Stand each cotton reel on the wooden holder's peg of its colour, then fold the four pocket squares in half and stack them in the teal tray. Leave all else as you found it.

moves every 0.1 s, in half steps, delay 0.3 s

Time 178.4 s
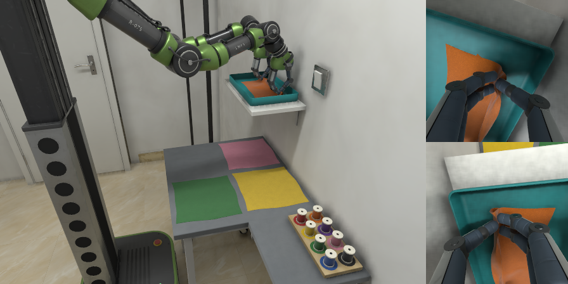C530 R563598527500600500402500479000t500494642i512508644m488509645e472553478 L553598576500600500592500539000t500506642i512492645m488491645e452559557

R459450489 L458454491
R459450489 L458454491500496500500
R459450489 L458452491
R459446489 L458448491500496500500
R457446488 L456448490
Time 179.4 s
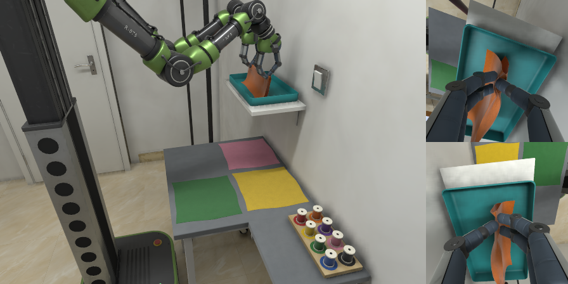C530 R549580524500600500402500479000t500494642i512508644m488509645e465559476 L538582573501600500590499543000t500506642i512493645m488491645e445565555

R457446488 L456446490
R453448489 L453450489502498501500
R449452487 L448454489
R445462486 L445464488500498500500
R441474486 L442474489500496500500
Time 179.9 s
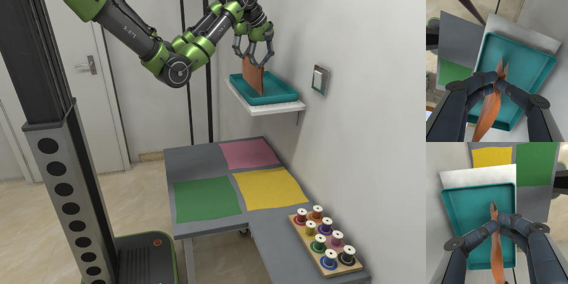C530 R542570522500600500402500478000t500494642i512508644m488509645e464560477 L531572571500600500589500545000t500506642i512493645m488491645e444566555

R439486485 L438484487
R439494485 L438494487
R439502485 L438500487
R443508487 L443508487
R453520489 L453520489
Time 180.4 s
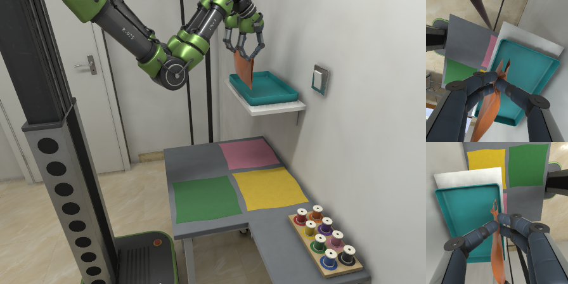C530 R531562520500600500402501478000t500494642i512508644m488509645e461563477 L520565569501600500589499546000t500506642i512493645m488491645e441568554

R467530491 L466532492
R479536493 L480538496
R489538495 L488538497500502500500
R494530498 L493530497
R497522497 L494522498
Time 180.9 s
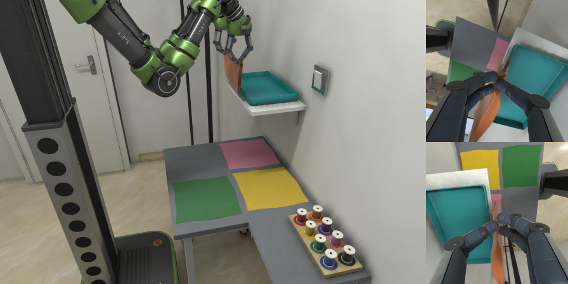C530 R521565518500600500402500478000t500494642i512508644m488509645e454567474 L510567567501600500589499547000t500506642i512493645m488491645e433573553

hold
hold
hold
hold
hold
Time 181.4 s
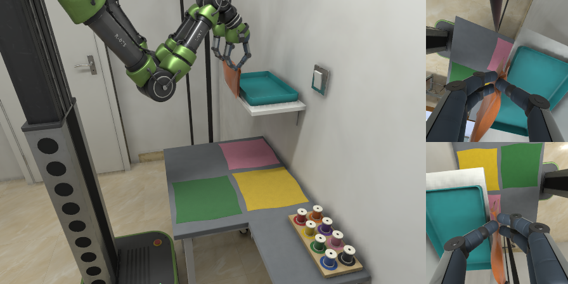C530 R520570517500600500402500479000t500494642i512508644m488509645e451570472 L508573567500600500589500546000t500506642i512493645m488491645e429575552

hold
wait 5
R501500498 L500500500
R503502499 L504502502
R509506499 L510506502
R516510503 L516510503
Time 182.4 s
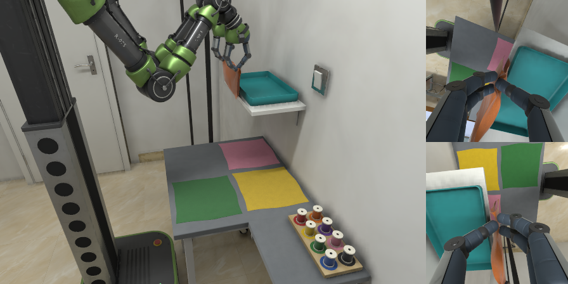C530 R520571517500600500402500478000t500494642i512508644m488509645e451570472 L508573567500600500589500546000t500506642i512493645m488491645e428575552

R523514503 L524514506
R529514503 L528516505
R533514505 L534514508
R537514505 L534514506
R536512507 L538510507500502500500
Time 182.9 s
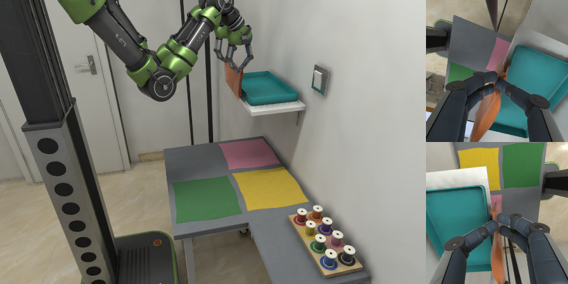C530 R523572518500600500402500478000t500494642i512508644m488509645e452570472 L512575567500600500589500546000t500506642i512493645m488491645e429575552

R539512506 L538510507
R536510507 L537510509
R539510506 L537510509
R537512505 L536512508
R539512506 L536512507501502498500
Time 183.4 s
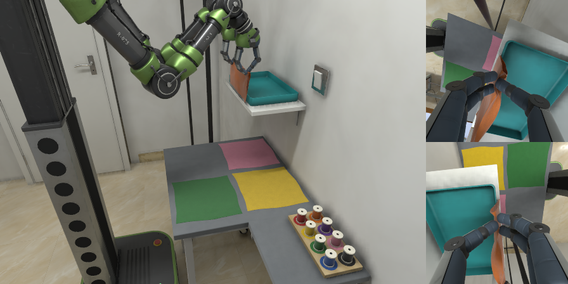C530 R530575520500600500402500478000t500494642i512508644m488509645e455568473 L519578569500600500589500545000t500506642i512493645m488491645e433573553

R537514505 L536512507
R534516506 L536514507
R533518505 L534518508500502500500
R533522505 L534520508
R533524505 L532520507
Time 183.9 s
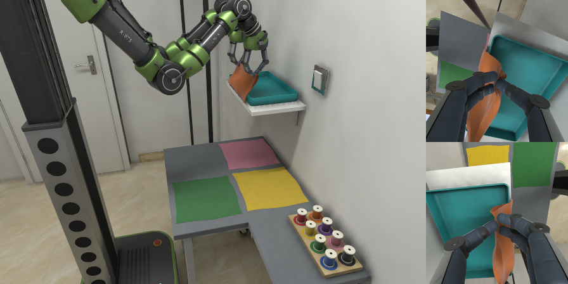C530 R537578521500600500402500479000t500494642i512508644m488509645e459565474 L526580570500600500590500544000t500506642i512493645m488491645e437570554

R533524505 L532522507
R533524505 L532520507
R531524504 L532520507
R531524504 L530522506501502498500
R531524504 L530522506
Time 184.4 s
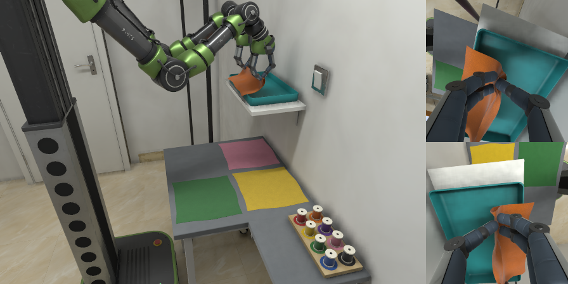C530 R544582523500600500402500478000t500494642i512508644m488509645e462563475 L533584572500600500590500543000t500506642i512493645m488491645e441568555

R531524504 L530522506
R527524503 L528520505
R524524504 L526520505500502500500
R524522504 L524520504
R524522504 L526520505
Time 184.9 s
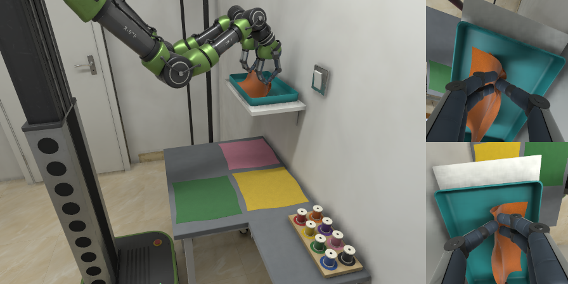C530 R551587524500600500402500478000t500494642i512508644m488509645e465560475 L539589573500600500590500543000t500506642i512493645m488491645e444566555

R525522502 L526520505
R525524502 L526520506
R524522504 L524520506501502498500
R523520503 L522518505
R521518502 L520516504
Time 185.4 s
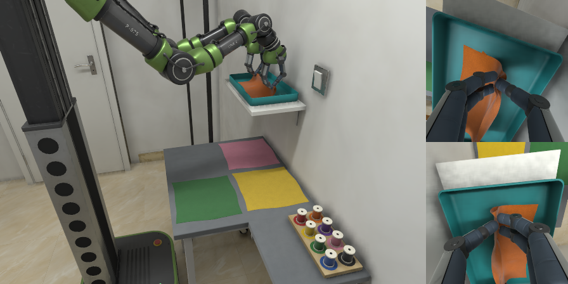C530 R556592525500600500402500478000t500494642i512508644m488509645e468557476 L545593575500600500591500542000t500506642i512493645m488491645e447563556

R519516501 L520514504500502500500
R519514501 L520512504
R516514503 L518512503500502500500
R514512502 L514510502
R511508500 L510508502500502500500
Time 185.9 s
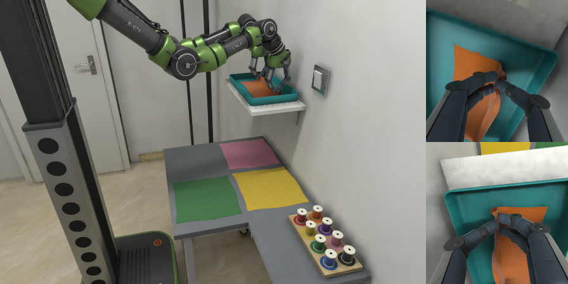C530 R561596526500600500402500479000t500494642i512508644m488509645e471554477 L551597576500600500591500541000t500506642i512493645m488491645e450561557

R507504499 L506504500
hold
R501500498
hold
L498498499
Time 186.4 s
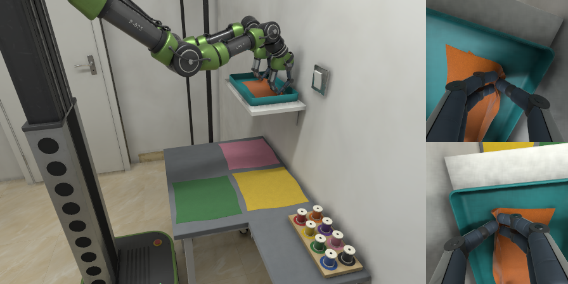C530 R564599527500600500402500478000t500493642i512508644m488509645e473552478 L554599576500600500592500540000t500506642i512492645m488491645e452558557

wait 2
L498498499
R499498497 L500498500
R503498499 L503498499
R504498500 L504498500
R504498500 L504498500
R504498500 L504498502
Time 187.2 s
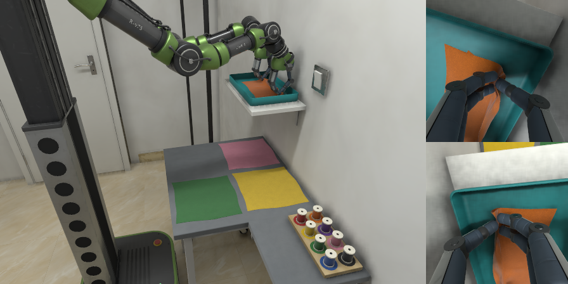C530 R565599527500600500402500479000t500493642i512508644m488509645e473551478 L554599576500600500592500539000t500506642i512492645m488491645e453558557

L502498501
hold
hold
R497498497
hold
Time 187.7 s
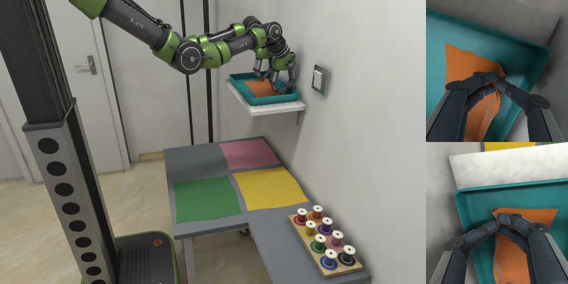C530 R566599528500600500402500479000t500494642i512508644m488509645e474550478 L555599577500600500592500539000t500506642i512492645m488491645e454557558

hold
R495494496 L494496498
R491490496 L490492498
R481482494 L480484496
R473474493 L473474493502498501500
R465464490 L464466492
R461460490 L461462490500496500500
R459456489 L458458491
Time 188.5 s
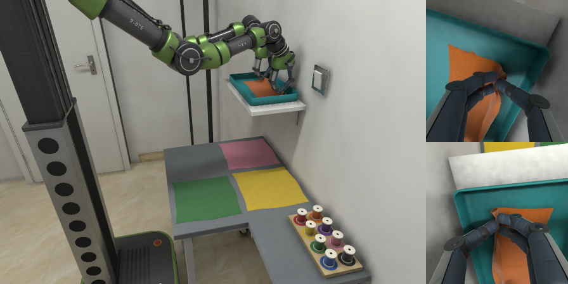C530 R565597527500600500402500479000t500494642i512508644m488509645e474551478 L554598577500600500592500540000t500506642i512492645m488491645e453558557

R457454488 L456458490500496500500
R457454488 L456458490
R459452489 L456456490
R457452488 L456454490500498500500
R457448488 L456450490500496500500
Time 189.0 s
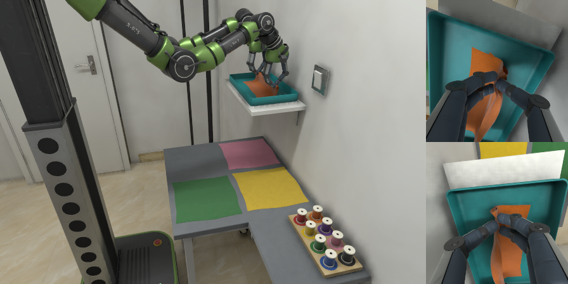C530 R558590526500600500402501478000t500494642i512508644m488509645e469556477 L547591575500600500591500542000t500506642i512493645m488491645e449562557

R457448488 L454450490
R457446488 L454450490
R459446489 L456448490
R458446491 L456446490502498501500
R458446491 L456446490
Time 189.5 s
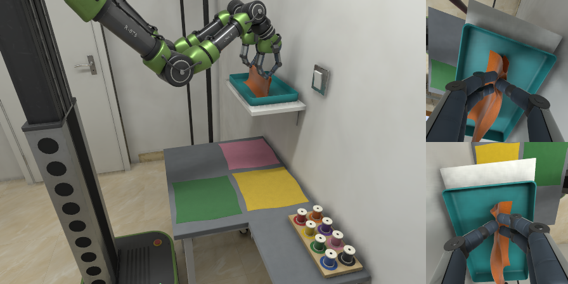C530 R550580524500600500402500479000t500494642i512508644m488509645e466559476 L539582573501600500590500543000t500506642i512493645m488491645e445565556

R456446490 L456448490502496501500
R457446488 L456448490
R455448488 L454450491499496502500
R452456486 L450456490
R447464486 L446466490
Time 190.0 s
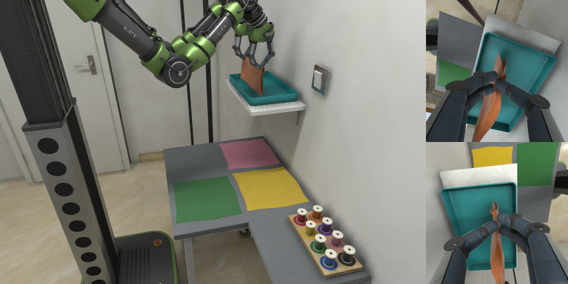C530 R542570522500600500402500478000t500494642i512508644m488509645e464560476 L531572571501600501590499544000t500506642i512493645m488491645e444566555

R443476485 L442478489500500500500
R443486485 L440488488500502500500
R442494482 L437496489
R442500482 L439500490
R446506484 L442508489
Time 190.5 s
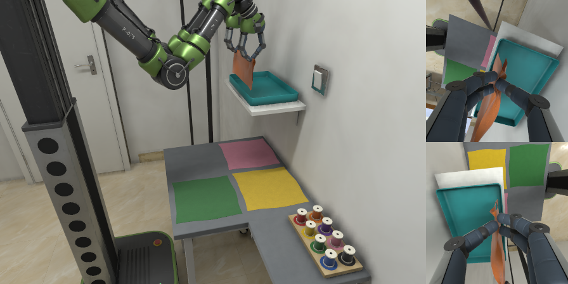C530 R532562520500600500402500478000t500493642i512508644m488509645e462562477 L521565569500600500589500546000t500506642i512493645m488491645e442567554

R452516486 L449516492502502501500
R465526490 L462530493
R478536491 L476538496499504502500
R488540493 L486542498
R493540495 L492540499
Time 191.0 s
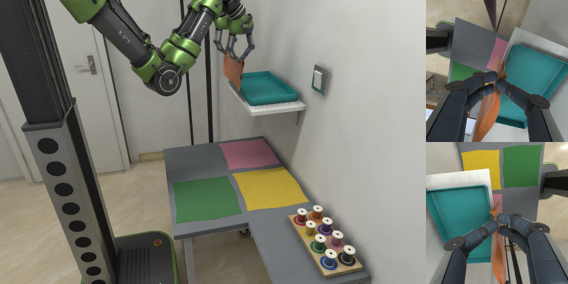C530 R523563518500600500402500478000t500494642i512508644m488509645e456566475 L511566567501600500590499545000t500506642i512493645m488491645e435572553

R495532496 L494532500500502500500
R497522497 L496522500
R498512495 L496512500
hold
hold
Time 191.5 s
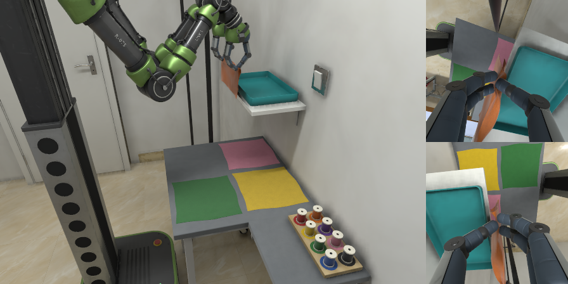C530 R520571517500600500402500478000t500494642i512508644m488509645e451570472 L508573567500600499590500543000t500506642i512493645m488491645e428575553

hold
hold
hold
hold
R499500497
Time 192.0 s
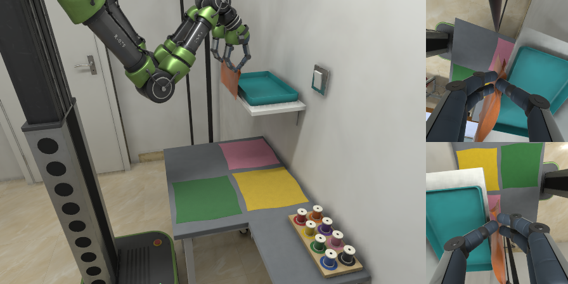C530 R520572517500600500402500478000t500494642i512508644m488509645e450571471 L508574567500600499591500542000t500506642i512493645m488491645e427576552

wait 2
R502500496 L502502501
R505502498 L504502502
R512504498 L510504502502498501500
R519506501 L518506503
R527510503 L526510505
R533512505 L534512508501498498500
R539514506 L538514507
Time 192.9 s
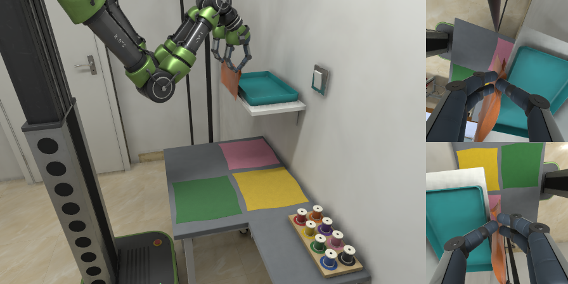C530 R520572517500600500402500478000t500494642i512508644m488509645e451570471 L508575567500600499590500543000t500506642i512493645m488491645e427576552

R541514506 L540516508
R543514507 L542516509500500500500
R543514507 L542514509
R543514507 L542514509
R543516505 L542516509500502500500
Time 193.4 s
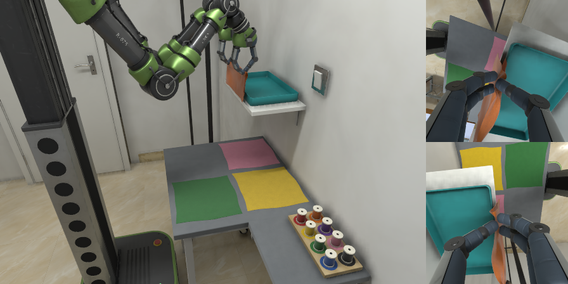C530 R527575519500600500402500479000t500494642i512508644m488509645e453569472 L515578568500600500590500544000t500506642i512493645m488491645e430574553

R542518504 L542516509
R541520506 L539520510
R539522506 L539522510501502498500
R537526505 L537524509
R537526505 L536524508
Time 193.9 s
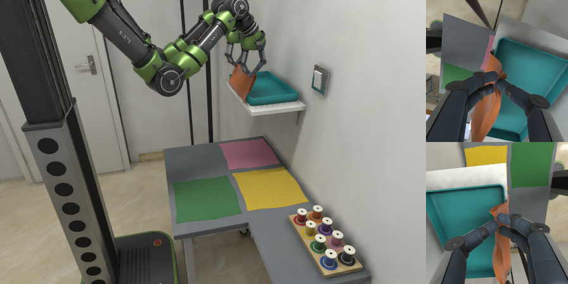C530 R536578521500600500402500478000t500494642i512508644m488509645e457566473 L524581570499600500590501543000t500506642i512493645m488491645e435572554

R535528504 L536526508
R535528504 L536526508
R535530504 L536526508501502498500
R534528506 L536526508
R533528505 L534526508
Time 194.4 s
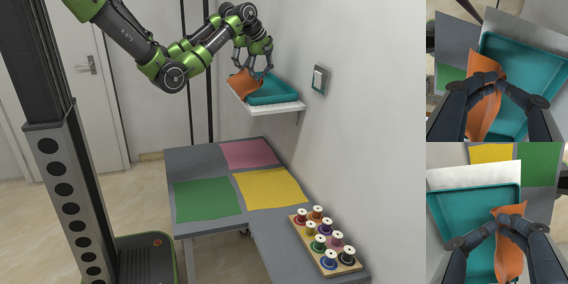C530 R543583522500600500402500478000t500494642i512508644m488509645e461564474 L531585572500600500591500542000t500506642i512492645m488491645e438570554

R531528504 L532524507500502500500
R527526503 L530522506
R525526502 L527522507
R525524502 L527522507
R525526502 L527522507501502498500
